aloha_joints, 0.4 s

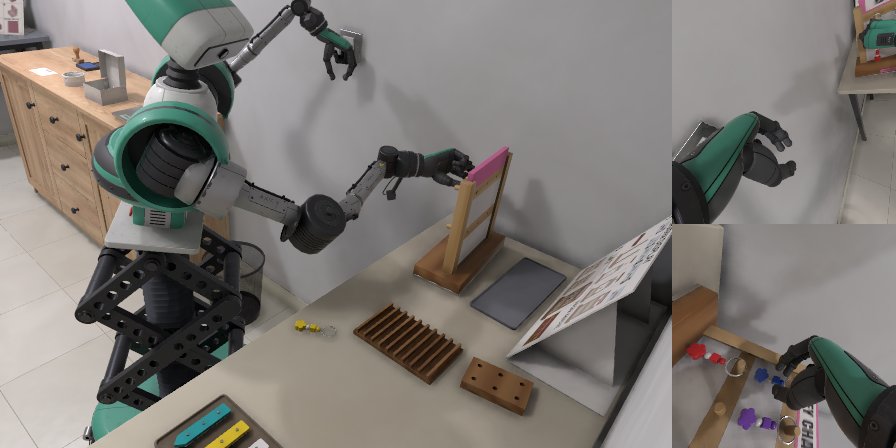R joints 68 4 -67 68 -28 -62 2, 726 -6 190, 73 -67 -17, 69 72 11, 19, tips 15 30 124, 24 64 125, 6 64 126, -10 39 64, -21 39 59. L joints 27 74 22 112 79 -95 14, 445 424 331, 6 -2 -100, -100 5 -6, 21, tips 15 -29 124, 24 -65 125, 7 -65 125, -10 -40 66, -22 -39 59. Torso joints 230. Base. Camera 192 -1067 738, 16 84 -52, 99 -14 6
[0.475, 1.291, 0.390, 1.948, 1.375, -1.653, 0.239, 0.22, 0.015, -0.029, 0.124, 0.024, -0.065, 0.125, 0.007, -0.065, 0.125, -0.010, -0.040, 0.066, -0.022, -0.039, 0.059, 1.187, 0.067, -1.165, 1.188, -0.494, -1.089, 0.043, 0.20, 0.015, 0.030, 0.124, 0.024, 0.064, 0.125, 0.006, 0.064, 0.126, -0.010, 0.039, 0.064, -0.021, 0.039, 0.059, 0.230, 0.000, 0.000, 0.000]

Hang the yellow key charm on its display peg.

[0.476, 1.292, 0.388, 1.950, 1.376, -1.652, 0.241, 0.22, 0.015, -0.029, 0.124, 0.023, -0.065, 0.125, 0.007, -0.065, 0.125, -0.010, -0.041, 0.066, -0.022, -0.040, 0.059, 1.121, 0.127, -1.132, 1.427, -0.399, -1.213, -0.058, 0.20, 0.015, 0.030, 0.124, 0.024, 0.064, 0.125, 0.006, 0.064, 0.126, -0.010, 0.040, 0.066, -0.021, 0.040, 0.058, 0.230, 0.000, 0.000, 0.000]
